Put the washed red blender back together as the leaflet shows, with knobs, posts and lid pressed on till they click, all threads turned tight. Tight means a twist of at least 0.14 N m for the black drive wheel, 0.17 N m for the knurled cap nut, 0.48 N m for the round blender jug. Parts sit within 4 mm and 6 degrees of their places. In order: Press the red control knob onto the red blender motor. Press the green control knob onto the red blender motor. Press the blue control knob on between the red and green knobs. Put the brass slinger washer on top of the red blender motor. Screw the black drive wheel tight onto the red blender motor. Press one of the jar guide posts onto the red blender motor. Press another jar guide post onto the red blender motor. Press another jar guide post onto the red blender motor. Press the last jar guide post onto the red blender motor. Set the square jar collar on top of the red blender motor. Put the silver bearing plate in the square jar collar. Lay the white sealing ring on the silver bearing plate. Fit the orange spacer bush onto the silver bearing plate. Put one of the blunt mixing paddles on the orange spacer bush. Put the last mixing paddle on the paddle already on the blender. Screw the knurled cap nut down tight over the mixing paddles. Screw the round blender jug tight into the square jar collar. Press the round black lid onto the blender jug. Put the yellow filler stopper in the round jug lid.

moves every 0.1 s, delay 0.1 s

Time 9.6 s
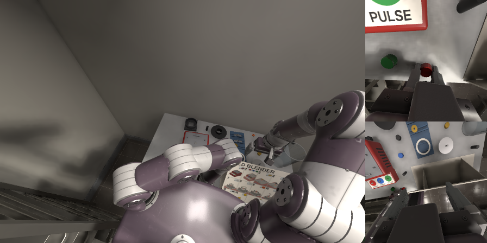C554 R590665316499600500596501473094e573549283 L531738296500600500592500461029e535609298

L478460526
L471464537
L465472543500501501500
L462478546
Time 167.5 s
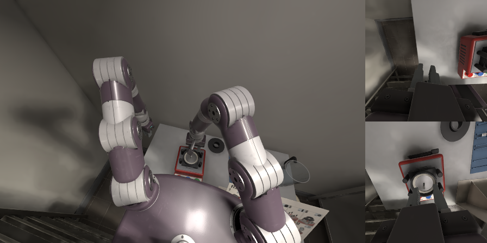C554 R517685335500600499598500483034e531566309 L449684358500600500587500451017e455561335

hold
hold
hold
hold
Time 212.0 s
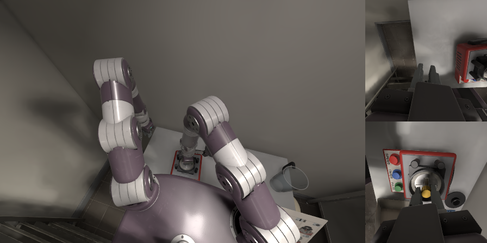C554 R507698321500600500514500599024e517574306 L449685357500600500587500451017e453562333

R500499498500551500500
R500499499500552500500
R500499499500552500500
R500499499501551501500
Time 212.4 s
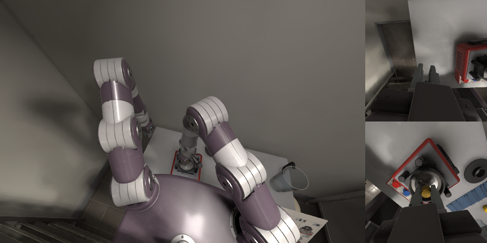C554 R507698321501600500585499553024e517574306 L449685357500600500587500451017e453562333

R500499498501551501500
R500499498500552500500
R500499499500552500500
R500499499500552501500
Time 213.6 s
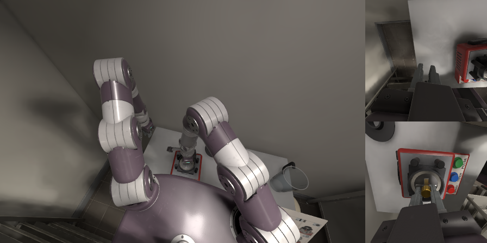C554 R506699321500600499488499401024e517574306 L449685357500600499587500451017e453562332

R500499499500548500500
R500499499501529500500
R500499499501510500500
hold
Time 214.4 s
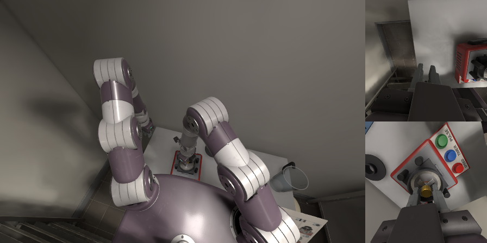C554 R506698321501600499437500422034e517574305 L449685357500600500587500451017e453562333

R501500498
R502500498500496501500
R502499498500477501500
R501499499500458500500
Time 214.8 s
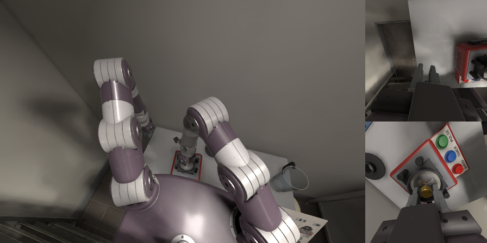C554 R507699321500600499449499414034e517574306 L449685357500600500587500451017e453562333

R500499499500449500500
R501499498500446500500
R501499498500446500500
R501500499500447500500
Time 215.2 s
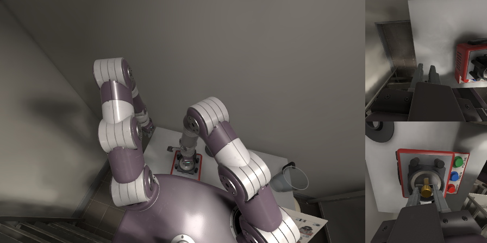C554 R507698321501600499526499403034e517574305 L449685357500600500587500451017e453562333

R501500499500447500500
R501499499500446500500
R501499499500446500500
R501499499500447500500
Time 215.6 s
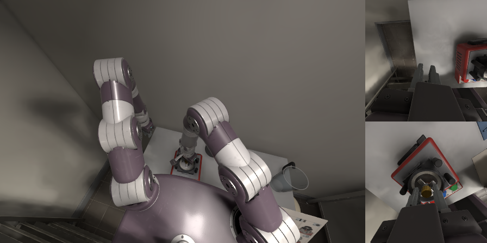C554 R507699321501600500588499453034e517574305 L449685357500600500587500451017e453562333

R500499499500447500500
R500499499500447500500
R501499498500446500500
R501499499500446500500
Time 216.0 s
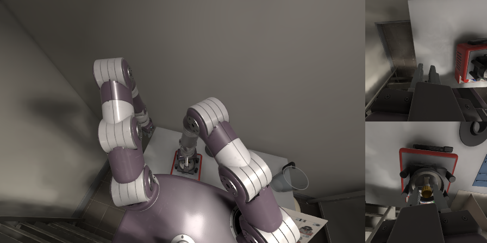C554 R507699321501600500595499531034e517574305 L449685357500600500587500451017e453562333

R501499499500447500500
R501499499500447500500
R500500499500446500500
R500500499500446500500
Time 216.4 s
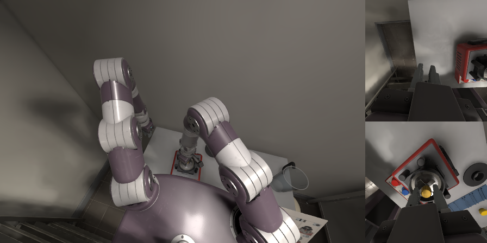C554 R507699321500600500543500590034e517574305 L449685357500600500587500451017e453562333

R501499498500447500500
R501499498500447500500
R501499498500447500500
R501499499501446500500
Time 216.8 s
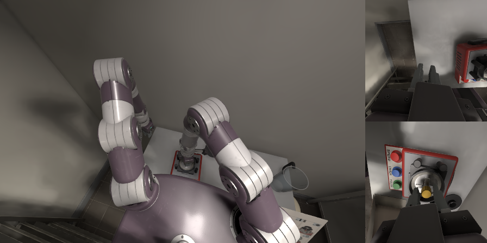C554 R507698321500600500455500589034e517574305 L449685357500600500587500451017e453562333

R501499499501446500500
R500500499500447500500
R500499499500447500500
R501499499500446500500
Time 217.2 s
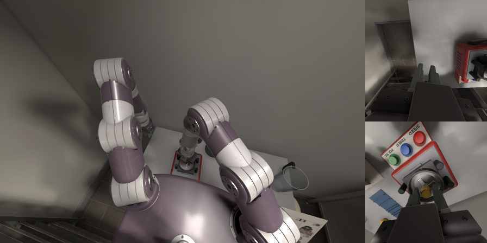C554 R507699321500600500408500539034e517574305 L449685357500600500587500451017e453562333

R501499499500446500500
R501499499500451500500
R501499499500469500500
R500499499500489500466
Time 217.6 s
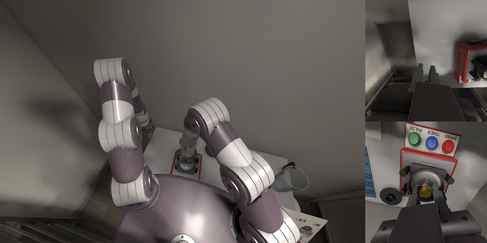C554 R507699321500600499404500473034e518575305 L449685357500600500587500451017e453562333

hold
hold
hold
R501500498501504501500
R501500498501523501500
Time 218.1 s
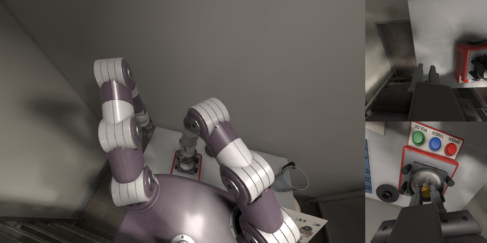C554 R507699321500600500404500473023e517574305 L449685357500600500587500451017e453562333

R500500499500543500500
R500500499500552500500
R500500499500553500500
R500500499500553500500e498500503 Le500500499
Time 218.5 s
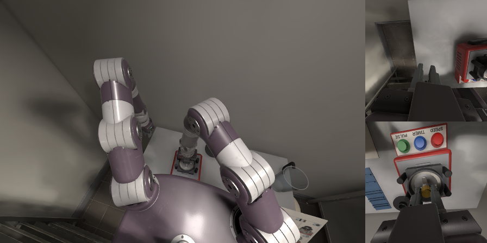C554 R507699321500600500406500534023e517575305 L449685357500600500587500451017e453562333

R500500499500553500500
R500500499500554500500
R500500499501554500500
R500500499501554500500
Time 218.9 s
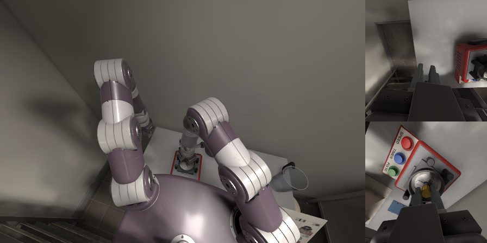C554 R507699321501600500460500592023e517575305 L449685357500600500587500451017e453563332

R500500499500554501500
R500500499500553501500
R500500499500553500500
R500500499500554500500
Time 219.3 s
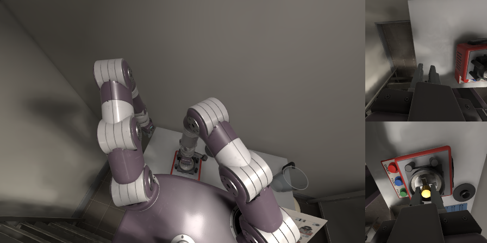C554 R507699321501600500539500592023e517575305 L449685357500600500587500451017e453563332

R500500499500554500500
R500500499500554500500
R500500499501554500500
R500500499501553500500
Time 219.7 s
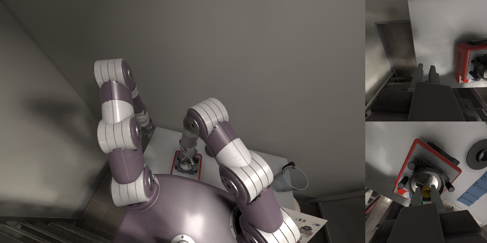C554 R507699321501600499594499535023e517575305 L449685357500600500587500451017e453563332

R500500499500553500500
R501500499500554500500
R501500499500554500500
R501500499500553500500
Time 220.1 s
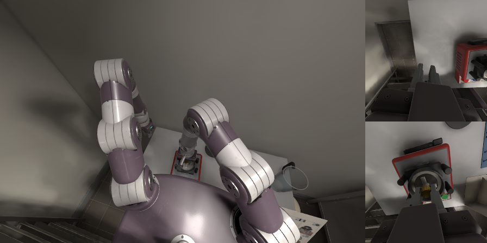C554 R507699321501600499590499456023e517575305 L449685357500600500587500451017e453563332

R501500499500553500500
R501500499500554500500
R501500499500554500500
R501500499500553500500
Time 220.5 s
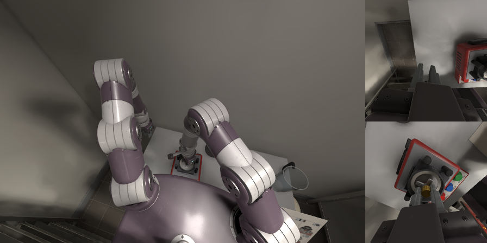C554 R507699321500600499530499405023e518575305 L449685357500600500587500451017e453562332

R501500499500553500500
R501500499500554500500
R501500498500550500500
R501500498500531500500
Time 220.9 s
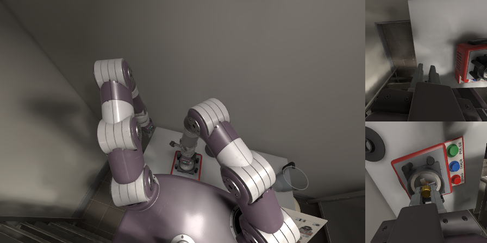C554 R507699321500600499452499412023e518575305 L449685357500600500587500451017e453562332

R501500498500511500500
hold
hold
R501500498500500500510
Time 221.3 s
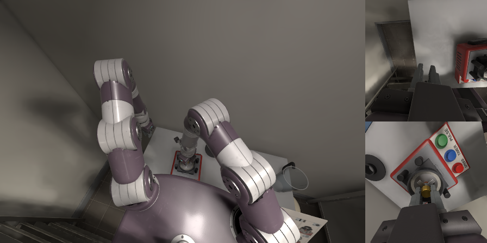C554 R507699321500600500437500422023e518575305 L449685357500600500587500451017e453562332

hold
hold
hold
R500499500500496500500
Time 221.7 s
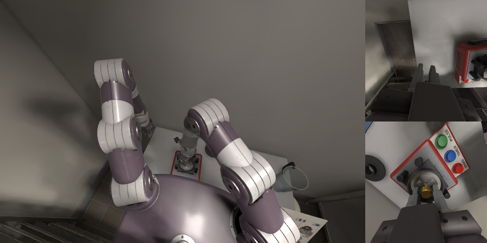C554 R507699321500600499437500422033e518575305 L449685357500600500587500451017e453562332

R500499499500477500500
R500499499500457500500
R501499499500448500500
R501499499500447500500
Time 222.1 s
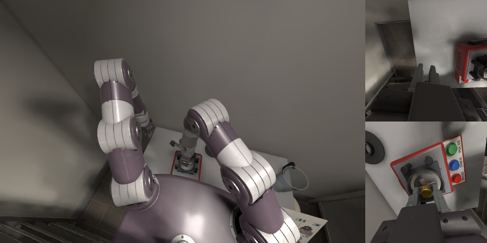C554 R507699321501600499496499400033e518575305 L449685357500600500587500451017e453562332

R501499499500447500500
R500499499500447500500
R500499499500446501500
R501499499500446501500
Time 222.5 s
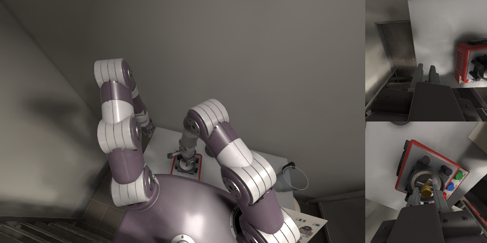C554 R507699321500600499562499421033e518575305 L449685357500600500587500451017e453562332

R501499499500447500500
R501500498500447500500
R501500498500446500500
R501499499500446500500
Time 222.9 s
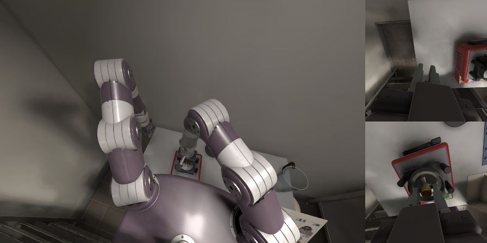C554 R507699321500600499600500491033e518575305 L449685357500600500587500451017e453562332

R500499499500447500500
R500499499500447500500
R501499499500446500500
R501499499500446500500
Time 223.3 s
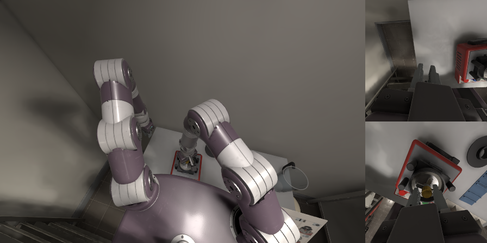C554 R507699321500600500568500573033e518575304 L449685357500600500587500451017e453562332

R501500499500447500500
R501500498500447500500
R501499498500447500500
R500499499500446500500
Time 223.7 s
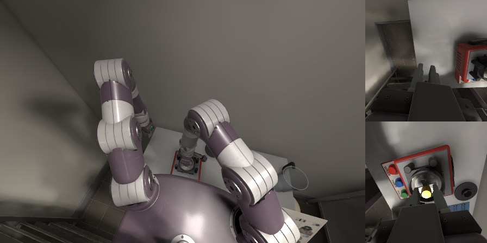C554 R507699321500600500504500600033e518575304 L449685357500600500587500451017e453562332

R500499499501446500500
R501499499501447500500
R501499499500447500500
R501499499500447500500
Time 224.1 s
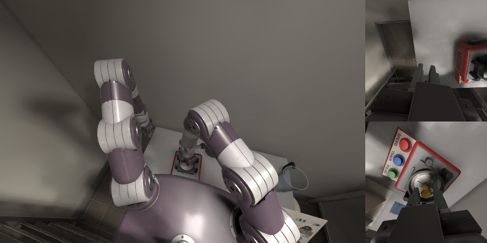C554 R507699321500600500430500572033e518575304 L449685357500600500587500451017e453562332

R501500499500446500500
R501500498500446500500
R501499498500447500500
R500499499500450500500
